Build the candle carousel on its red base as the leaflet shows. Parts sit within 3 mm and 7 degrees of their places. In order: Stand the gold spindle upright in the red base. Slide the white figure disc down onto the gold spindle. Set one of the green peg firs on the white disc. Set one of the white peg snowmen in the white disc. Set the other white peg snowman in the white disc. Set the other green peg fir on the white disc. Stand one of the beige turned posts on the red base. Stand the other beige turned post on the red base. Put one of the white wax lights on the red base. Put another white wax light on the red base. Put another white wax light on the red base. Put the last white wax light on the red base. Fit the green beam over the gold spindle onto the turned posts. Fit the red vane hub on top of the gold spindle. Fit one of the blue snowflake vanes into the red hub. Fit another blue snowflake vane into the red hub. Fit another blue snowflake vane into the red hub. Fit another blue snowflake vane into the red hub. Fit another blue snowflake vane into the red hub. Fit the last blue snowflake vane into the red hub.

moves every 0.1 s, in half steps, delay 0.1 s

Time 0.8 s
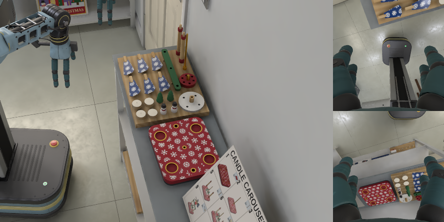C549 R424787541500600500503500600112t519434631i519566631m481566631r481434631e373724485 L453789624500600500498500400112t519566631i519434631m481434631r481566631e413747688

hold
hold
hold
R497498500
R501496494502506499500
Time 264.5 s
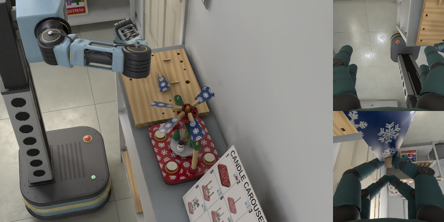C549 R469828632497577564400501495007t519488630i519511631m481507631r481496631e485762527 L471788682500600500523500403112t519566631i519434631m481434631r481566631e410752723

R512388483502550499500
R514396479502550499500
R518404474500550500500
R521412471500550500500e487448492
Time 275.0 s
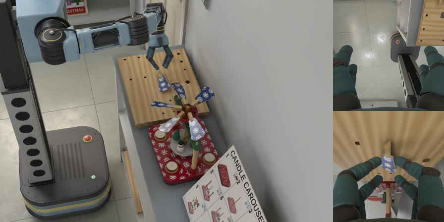C549 R506846610512586451597500524021t519481631i519519631m481519631r481482631e482766569 L471788682500600500523500403112t519566631i519434631m481434631r481566631e410752723

hold
R501504484503500500500
R502512473
R504528469
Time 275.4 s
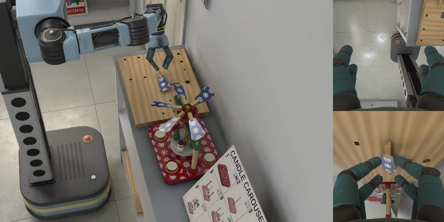C549 R506846609513587452597500525021t519481631i519519631m481519631r481482631e482766568 L471788682500600500523500403112t519566631i519434631m481434631r481566631e410752723

R502540473501498502500
R501542482
R498536491
R499522496
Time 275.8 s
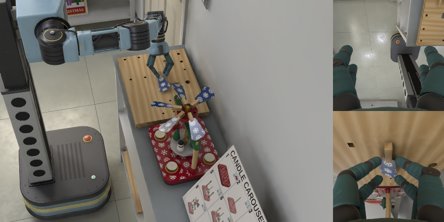C549 R507852605512587452597500525021t519481631i519519631m481519631r481482631e483769565 L471788682500600500523500403112t519566631i519434631m481434631r481566631e410752723

hold
R499504498
hold
hold
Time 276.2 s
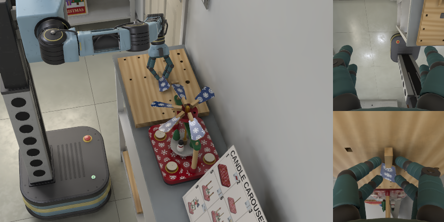C549 R507855605512587452597500525021t519481631i519519631m481519631r481482631e483770566 L471788682500600500523500403112t519566631i519434631m481434631r481566631e410752723

hold
R498498497t500504500i500495500m500495500r500505500
R498498497499502498500
Rt500504500i500495500r500505500
Rt500504500i500495500m500495500r500505500
Rt500504500i500495500m500495500r500505500
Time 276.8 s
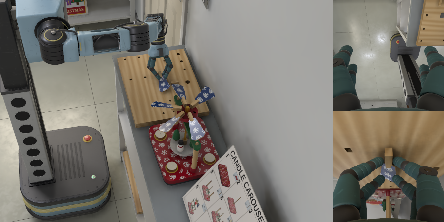C549 R507855605512587452597500525013t519485631i519515631m481514631r481486631e483771566 L471788682500600500523500403112t519566631i519434631m481434631r481566631e410752723

Rt500504500i500495500m500495500r500505500
Rt500499500i500500499m500495500r500505500
Ri500500499m500495500r500505500
Rm500495500r500504500
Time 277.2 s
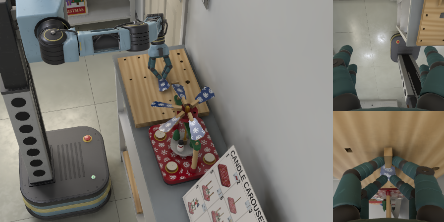C549 R507855605512587452597500524010t519487631i519513632m481509631r481492631e483771566 L471788682500600500523500403112t519566631i519434631m481434631r481566631e410752723

Rt500505499i500492498m500496498r500505498
Rt500509497i500486495m500490495r500510494
Rt500512495i500482492m500486491r500515491
Rm500486492
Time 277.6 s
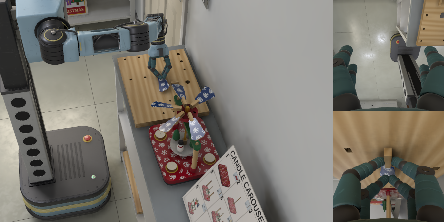C549 R507855605512587452597500524008t519488631i519511631m481506631r481494631e483771566 L471788682500600500523500403112t519566631i519434631m481434631r481566631e410752723

Ri500482492
Rt500510496
Rr500514493
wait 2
R499486498
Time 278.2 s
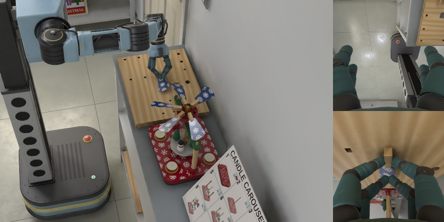C549 R507855605512587452597500524007t519488630i519511631m481506630r481495630e483771566 L471788682500600500523500403112t519566631i519434631m481434631r481566631e410752723

R498474497
R498460497
R499448496500498500500
R501426492500494500500
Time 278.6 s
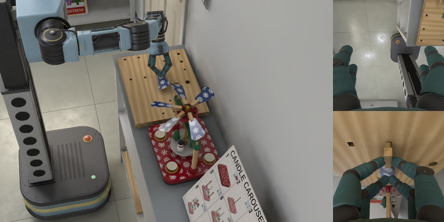C549 R507850605512587452597500525007t519488630i519511631m481506630r481495630e483769565 L471788682500600500523500403112t519566631i519434631m481434631r481566631e410752723

R504406485500490500500
R509390468500484500500
R514384452499480498500e507426440
R522388433499474498500e502424420
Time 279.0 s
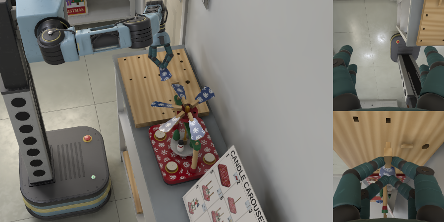C549 R508835602516587453595499531007t519488630i519511631m481506630r481495630e485760559 L471788682500600500523500403112t519566631i519434631m481434631r481566631e410752723

R526398418497472500500e497428410
R530410404497468500500e490438394
R535420393497466500500e483448388
R538430388497464500500e474458379
